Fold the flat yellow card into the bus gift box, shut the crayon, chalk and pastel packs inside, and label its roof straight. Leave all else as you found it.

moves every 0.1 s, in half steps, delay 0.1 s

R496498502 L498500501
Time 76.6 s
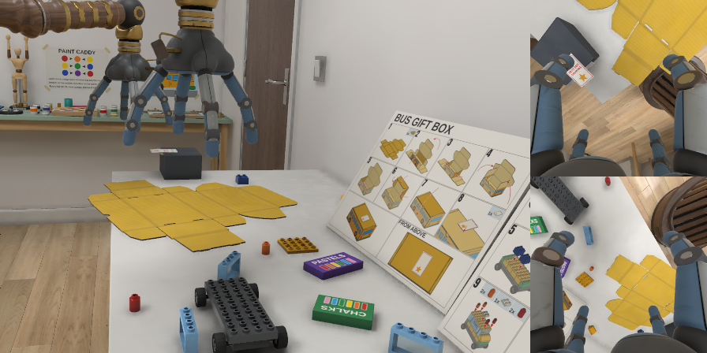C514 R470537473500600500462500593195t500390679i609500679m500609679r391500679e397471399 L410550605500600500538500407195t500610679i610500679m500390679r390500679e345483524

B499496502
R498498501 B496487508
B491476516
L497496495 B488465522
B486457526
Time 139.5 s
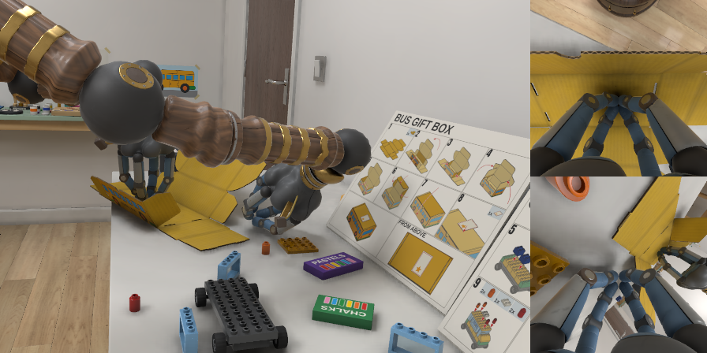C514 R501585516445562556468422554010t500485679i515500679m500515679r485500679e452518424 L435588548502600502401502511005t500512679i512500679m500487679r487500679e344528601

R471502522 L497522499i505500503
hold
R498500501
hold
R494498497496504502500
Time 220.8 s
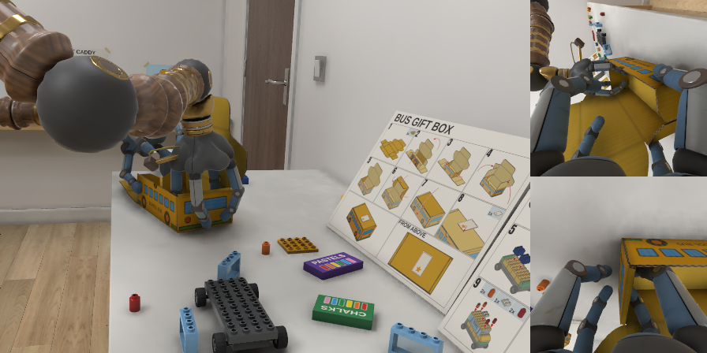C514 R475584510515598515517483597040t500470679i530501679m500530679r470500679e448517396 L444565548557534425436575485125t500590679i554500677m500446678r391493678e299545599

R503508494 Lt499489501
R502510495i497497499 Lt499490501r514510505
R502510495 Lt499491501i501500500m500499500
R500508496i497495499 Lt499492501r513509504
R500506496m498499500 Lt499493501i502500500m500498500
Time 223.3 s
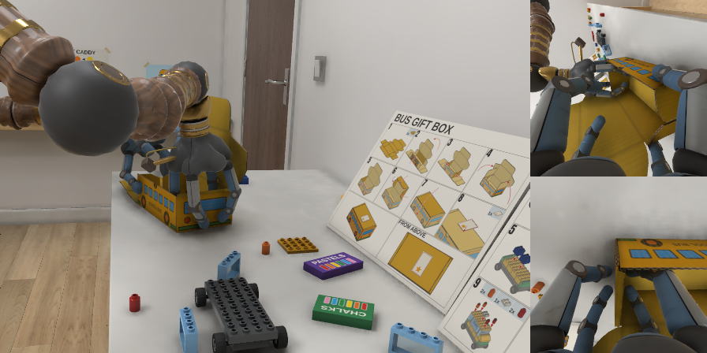C514 R474585512515598514518483597037t500471679i529501679m500528679r471500679e447518399 L444565548556534425435574485121t500589679i552500677m500448677r391492678e300545600

Rt500505500i494499500m500495500r506500500
Rt500504501i499499500m500494500r506500500
Rt500504500r506500499
Rt500505500i501500499m500499499r506500499
Rt500506499r501500499
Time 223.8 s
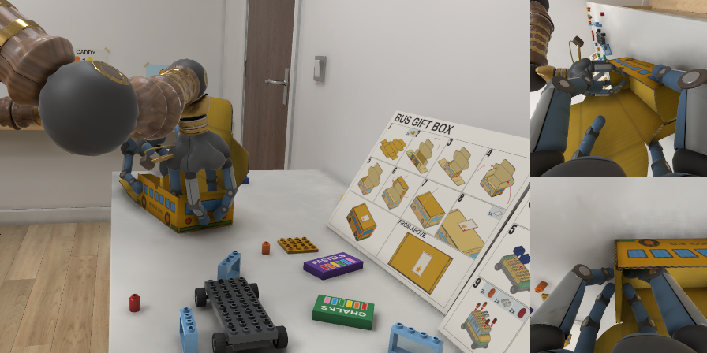C514 R474584511516598514520483597025t500478679i525500679m500523680r479500679e447518399 L444565548556534425435574485121t500589679i552500677m500448677r391492678e299545599

Rt500504498i493500497m500492496r506500497
Rt500509494i483500492m499481491r515500491
R498502501t500514491i476499488m499474486r522500487
R496506502t500514492i482499490r521501488
R496508500t500515491i484498491m497480488r521503487
R496508500t500516490i483497490m497478486r522504486
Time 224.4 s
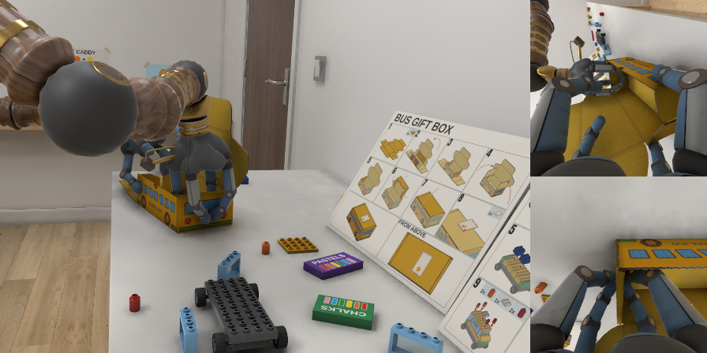C514 R474585511516598514520483597011t500484677i515502675m502514676r486498676e447519399 L444565548556534425435574485121t500589679i552500677m500448677r390492677e299545600

R496508500t500517489i481496488m496476484r523504485
Rr522505485
Ri482495488m495476484 Lt499492501r515508505
hold
Ri482494489m494477485r522506485
hold
R496508500
R496514500i483492489m493476484r522507485
R496520500
R496524500t500515490i479498486m498475483r523502484
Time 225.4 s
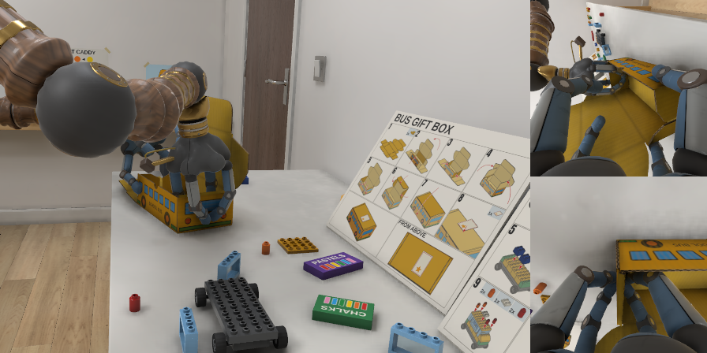C514 R474585511516598514519483597009t500485676i514502674m502514676r487498675e447519399 L443565548556534425435574485121t500589679i552500677m500448677r390493677e300545600

R496530500
R496534502
R496536502501502502500e496510505
R496536502 Lt499493501
hold
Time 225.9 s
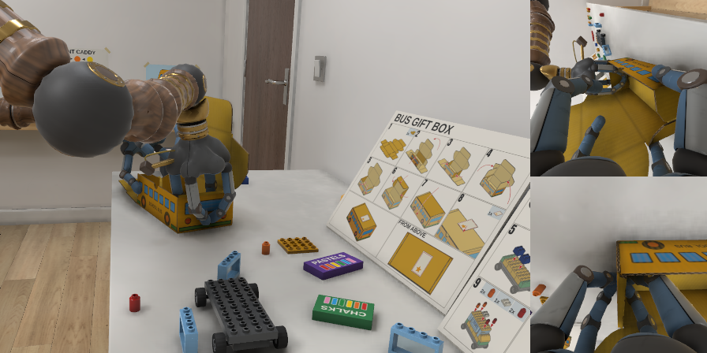C514 R474586511517598514520482596008t500487674i514504673m504514675r489497673e447519398 L443565548556534425435575485120t500588679i552500677m500448677r390493677e300545600

hold
R496528502t500510495i485497492m497481489r516502491
R496522502t500503498i495499497m499493496r506501497
R496516502t500499500i501500500m500501500r499500500
R496508502t500499500r499500500
R495500503t500499500i501500500m500501500r498500500
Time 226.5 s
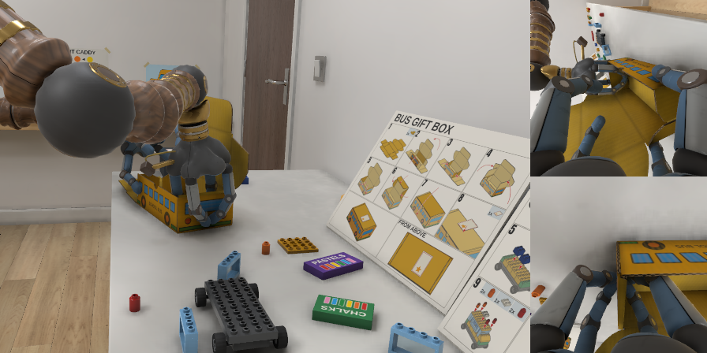C514 R474587511516598514520483597012t500485675i516504674m504516676r488496674e447519398 L443565548556534425435574485121t500589679i552500677m500448677r390493677e300545600

R494490501t500499500i501500500m500501500r498501500
R494488501t500494500i506499501m499507500r492502501
R496488500t500487502i511498503m497512502r484503503
Rt500484503i514496504m496514502r481504504
R499496498i513496504m497509502r487503504 Lt499492501i499500500m500501500r516507505
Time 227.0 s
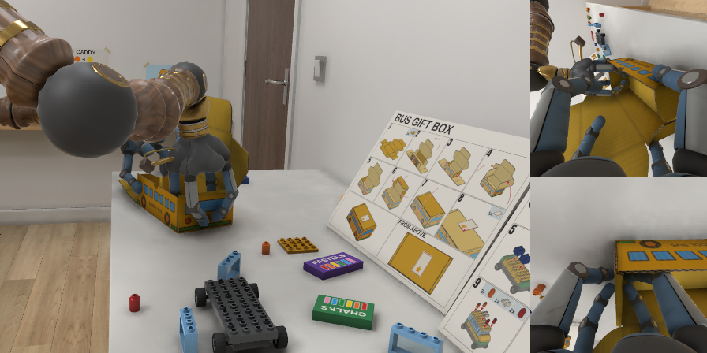C514 R473585512516598514520483596031t500474676i524504676m502525677r477498676e447519398 L443565548556535425435574485121t500589679i552500677m500448677r390493677e299545600

Rt500497502i511496503r495501502 Lt499492501
Ri508496502 Lt499492501r515508505
R497498499i506497502m500501501 Lt499491501
hold
Lt499491501i501500500m500499500r513510504
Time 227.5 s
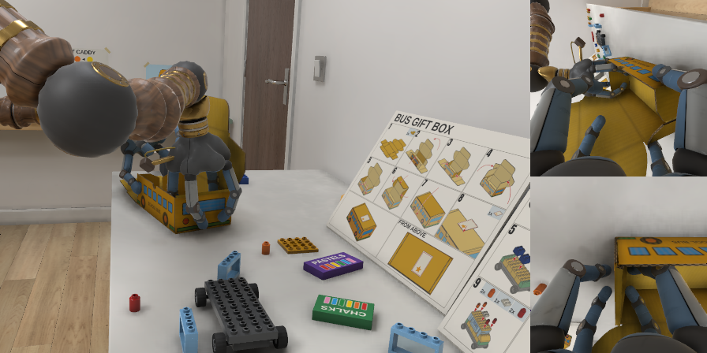C514 R473585511516598514520483596043t500468679i536499680m500531678r468500678e447519398 L443565548556534424435574486121t500590679i551500677m500449677r392491678e300545600

Ri501499500
Rt500503500i496500499m500497500r502500500 Lt499494501r509507503
R497498499503498501500t500505500i493501499m500495500r504500500 Lt500498500i499500500m500501500r503502501
R499496498504498503500t500505500i496501499m500495500 L498500501500498496500t500501500i499500500m500501500r499500500
R498496496506498503500t500505500i499500499m500495500r504500500 L498500501502498495500t500501500i501500500m500499500
R498498496506498503500t500505500m499499499r504500500 L499500503503500494500t500502500i503500500m500497500r499501501
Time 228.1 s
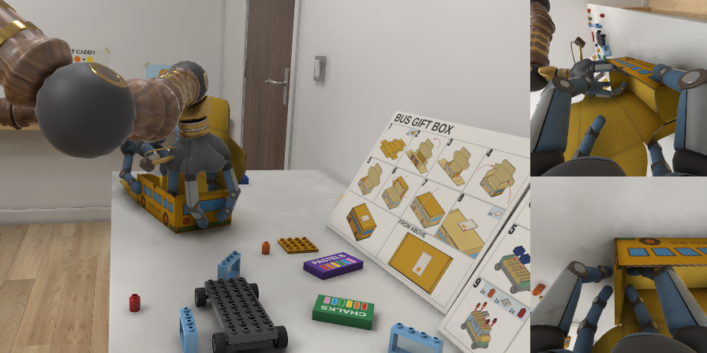C514 R473585512515598515520482596036t500473679i532500679m501529679r471500679e447519398 L443565548556534424435575485121t500590679i551500677m500449677r391490677e299545600

R498498496507498505500t500505500m499500499r504500500 L497498504504502491500t500503500i504500500m500496500r499501501
R498496496507498505500t500505500r504500500 L495496503503502489500t500505500i508500501m500492501r496503499
R498496496507498505500t500499500r505500500 L494496501503502489500t500508500i520500502m500480502r491505495
R498496496510498506500r505500500 L494496501503502489500t500512499i530500502m500470502r484506490
R498496496511498508500t500501499r501500500 L493496499503504492500t500516498i537500501m500463501r479507484
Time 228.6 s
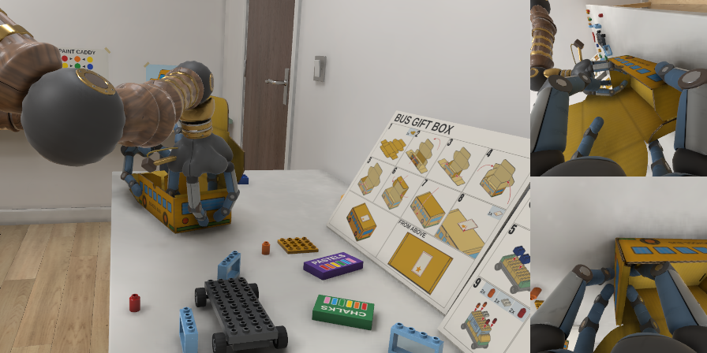C514 R473584511510597522519476595031t500478679i533500679m500528679r476500679e444521393 L443565549557532424440579488137t500597679i560500678m500440678r385492676e298547598

R497494495512498510500t500511496i488500495m500488495r511500494 L493496499503504494500t500517497i535500500m500466500r474507481
R497494495514498510500t500519491i476500489m500477488r522501486 L496498500502502495500t500517493i530500498m500470498r483505488
R495496496514498509500t500522487i469500483m500470482r529501480 L493498504500500496500t500513492i524500494m500476494r492501496
R498496496507498505500t500514491i479499488m499478486r522502485 L483494523502500499500t500511492i520500491m500479491r497499499
Ri484496491m497479487r518504489 L469486545505500502500t500507494i515500491m500485491e478480523
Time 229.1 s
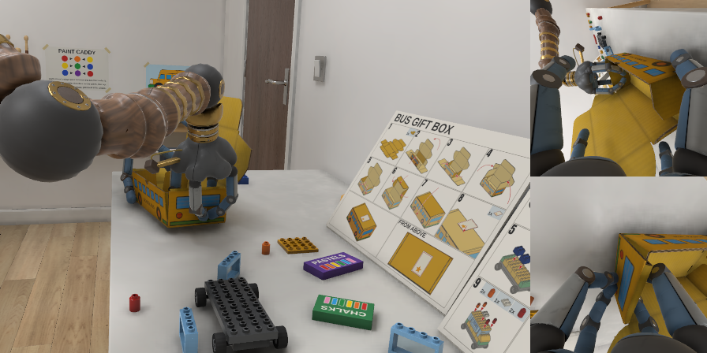C514 R472583510501594534520467592011t500488674i521503674m502519675r487497673e439524388 L442564549557530424445583491195t500622672i610500678m500390678r363501662e297548596

Ri486494492m495483489r518503488 L460468562506498503500t500508493e471470535
Ri487494493m494483490 L457456565506498503500t500487508i496500503m500505503r504500502e468468539
Ri488493493m494484490r519503487 L462456552506500503500t500490507i495500504m500505504r507500503
R497498499 L468464537505500504500t500493506
L475470531505500504500t500498502i494500504m500506504r505500502
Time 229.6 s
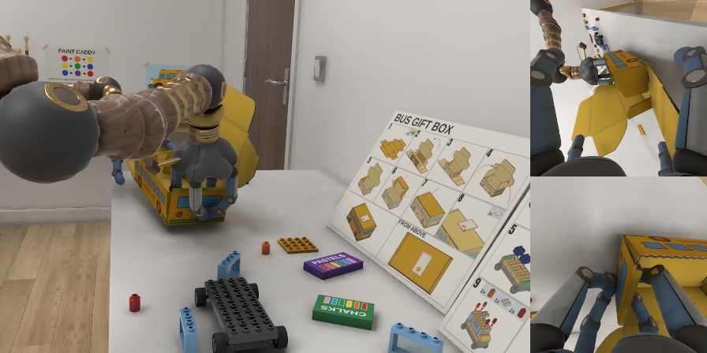C514 R472583510500594534520467592008t500488674i519503673m503516673r488497673e439524388 L432556564558536427443582495195t500620672i620500673m500380673r365500663e288541604

L480470531505500504500t500498502i493500504m500507504r505500503
Ri488493494m493485491r520503486 L483474527502498508500t500496502i493500504m500507504r505500503
Rt500513491m492484490r518503488 L484480522500498513500t500496502i493500503m500507503r505500504e501466531
Ri489492494m492485491r519504487 L485482515499500516500t500496502i494500502m500506502r506500504
Rr520504486 L488484511499500516500i494500501m500506501r506500504
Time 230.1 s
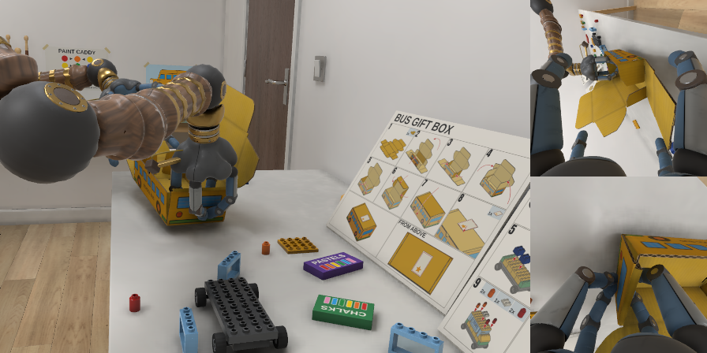C514 R472583510500594534520467592008t500488674i519503673m503516673r488497673e439524388 L426549572556542429436577496195t500616675i612500678m500388678r373500668e284534611

L492486506501498515500t500498501i495500500m500505500r506500504
Ri489491494m491485491r521504485 L496490502503498514500t500497502i495500500m500505500r505500504
L500496491504500512500i495500500m500504500r504500503
Ri490491494r522504483 L508500480506500511500t500496502i495500500m500505500r505500503
L516506469509498509500t500495501i495500500m500504500r506500504
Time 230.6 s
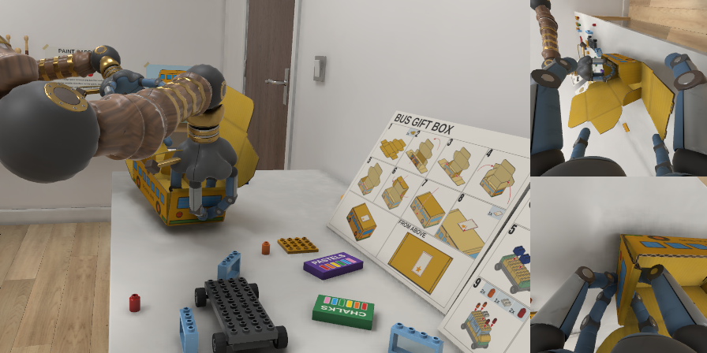C514 R472583510500594534520467592009t500488674i519502673m503516673r488497673e439524388 L425546574550551430426567497195t500612678i603500679m500397679r380500673e287526618

Ri490490495m490486492 L518510461513498507500t500495501i495500500m500504500r506500504e531480516
Rr523504482 L520512456512500505500t500496500i495500500m500504500r505500503e535480515
L522512457512498505500t500496500i496500500m500504500r507500503e540482513
Ri491490495m489487492r524504481 L522512457512498505500t500496500i495500500m500504500r507500502e541484510
L524514456511498503500t500496500i495500500m500504500r506500501e544486506
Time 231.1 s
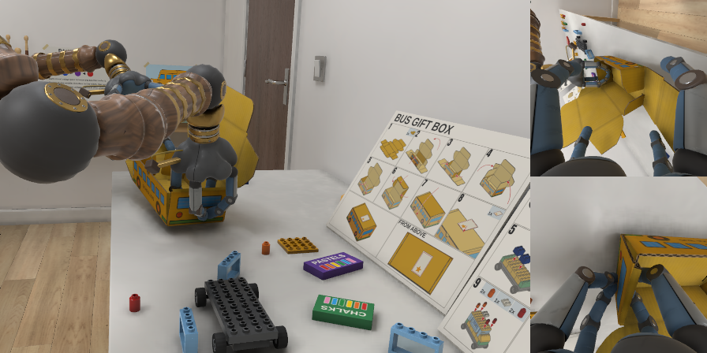C514 R472583510500594534520467592009t500488674i519502673m503516674r488497673e439524388 L430550564546561436421562502181t500605679i595500679m500404679r388500678e295521622

L525518458511500503500t500496500i495500500m500504500r505500500
Ri492489495m488487492r525504480 L527522457508500503500t500496500i495500500m500504500r504500500
L530526457505498502500t500496500i495500500m500504500r504500500
Ri492488496m487488492r526505479 L531530459505498502500t500496500i495500500m500504500r504500500
L532534458t500496500i495500500m500504500r504500500
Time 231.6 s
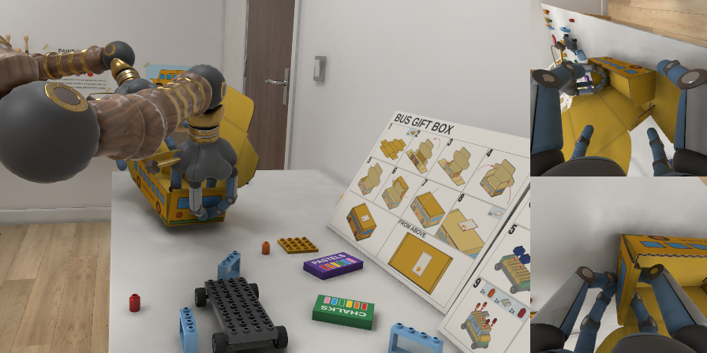C514 R472583510500594534520467592009t500488674i519502673m502516674r488497673e439524388 L438556552544568442419558507169t500598679i588500679m500409679r397500679e307519622

Rr526505478 L533536460t500496500i495500500m500505500r504500500e544514481
L535536459t500496499i495500500m500505500r501500500e544514481
Ri493487496m487489493r526506479 L535538455t500496500i495500500m500505500r505499502e546518476
L533540451t500496500i495500500m500505500r509498504e546520471
L530536453t500497500i495500500m500505500r496498498
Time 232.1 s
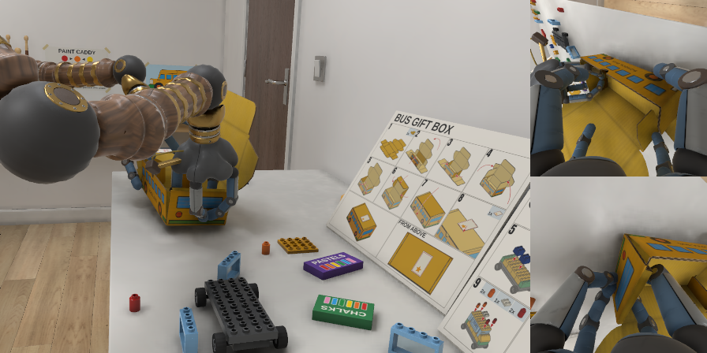C514 R473583509500594533520468592010t500486675i520502674m500516674r488494673e439524387 L449567542545570445419558507155t500591679i581500679m500416679r381502672e319522617

Rt500515491i492486495m489490493r527510478 L516522462t500497500i495500500m500505500
L505508475i495500500m500505500r501498500
Li495500500m500505500r500498500
Ri492485495m491490494r527512478 L497502490i495500500m500505500r500498500
Rt500516491i481498488m502481488r520508488 Lt500501500i495500500m500505500
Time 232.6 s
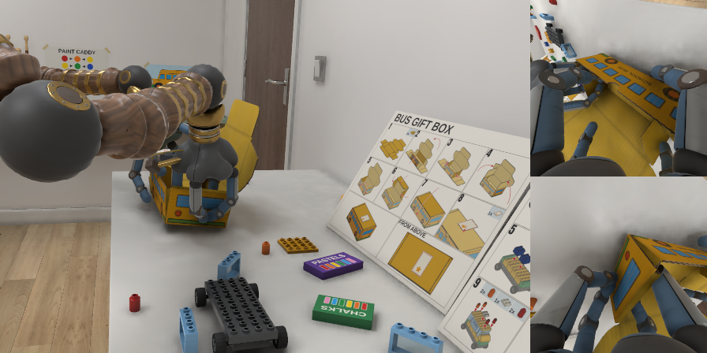C514 R473583509501595532521469593010t500486675i520502674m498516674r487492673e440524388 L453572537546571446419558506144t500587679i574500679m500423679r363502662e324524614

Lt500506500i495500500m500505500r501499500
Li495500500m500505500r501499501
Rt500517490i484493490m499481487r521508487 Li495500500m500505500
Li495500500m500505500
Ri486491492r522508486 Li495500500m500505500
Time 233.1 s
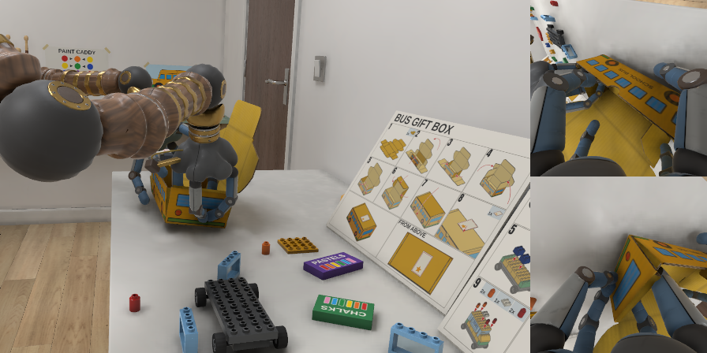C514 R473583510501595532521469593009t500486676i516506673m500515674r487492674e440524388 L453572536546570445419558507143t500593679i567500679m500430679r359501660e324525614

Li495500500m500505500
Rt500518489i486490491m497480486 Li495500500m500505500
Li495500500m500505500
Li495500500m500505500
Ri486489492m497480487r523508485 Li495500500m500505500
Li495500500m500505500
Li495500500m500505500
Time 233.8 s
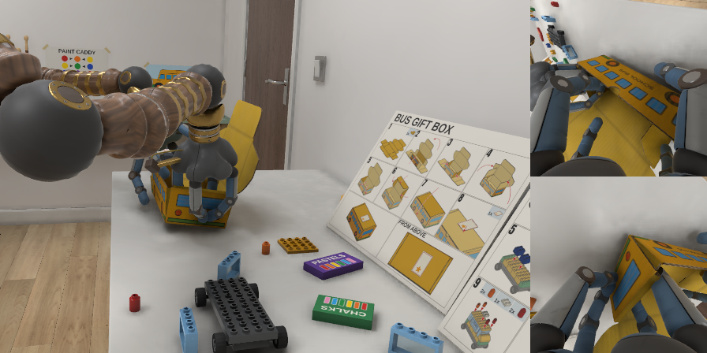C514 R473583510501595532521469593009t500486676i516506673m500515674r487492674e440524388 L453572536546570445419558507134t500593679i557500679m500440679r358501659e324525614

Ri486488491m496480486r523509484 Li495500500m500505500
Li495500500m500505500
Ri487487492r524509484 Li495500500m500505500
Li495500500m500505500
Rt500519488m495480486 Li495500500m500505500
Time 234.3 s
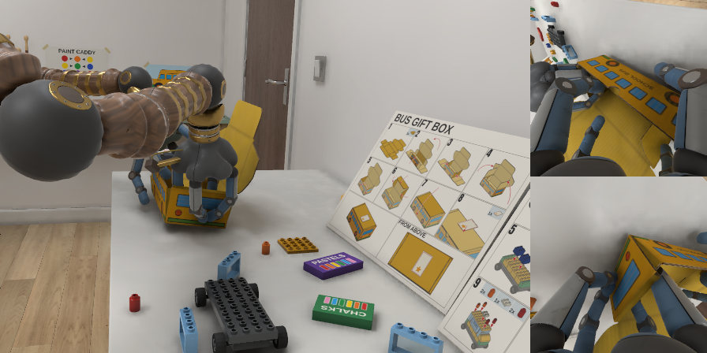C514 R473583510501595532521469593009t500486676i516505673m500515674r487492674e440524388 L453572536546570445419558507126t500593679i550500679m500447679r358501659e324525614

Li495500500m500505500
Ri488486492r524510483 Li495500500m500505500
Li495500500m500505500
Ri488485493m494481487 Li495500500m500505500
Li495500500m500505500
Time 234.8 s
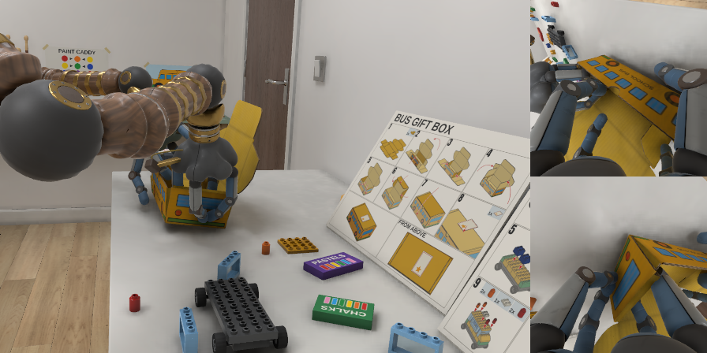C514 R473583510501595532521469593009t500486676i516505673m500515674r487492674e440524388 L453572536546570445419558507119t500593679i542500679m500454679r358501659e324525614

Li495500500m500505500
Li495500500m500505500
Ri489484493r525511482 Li495500500m500505500
Li495500500m500505500
Li495500500m500505500
